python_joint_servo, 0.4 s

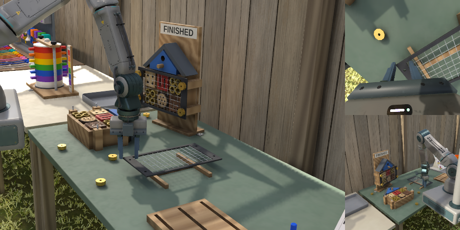R joints -11 51 -26 119 58 24 -134, 479 -84 56, 0 -1 -100, 95 -32 1, 36. Torso joints 608. Base. Camera 120 -1332 597, 36 88 -30, 93 -37 3
arm.servo_j([-0.195, 0.891, -0.462, 2.075, 1.016, 0.412, -2.331])
arm.gripper.move(0.036)
torso.move(0.608)
base.move(0.000, 0.000, 0.000)

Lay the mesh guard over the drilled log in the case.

arm.servo_j([-0.470, 0.805, -0.614, 2.120, 0.970, 0.516, -1.906])
arm.gripper.move(0.027)
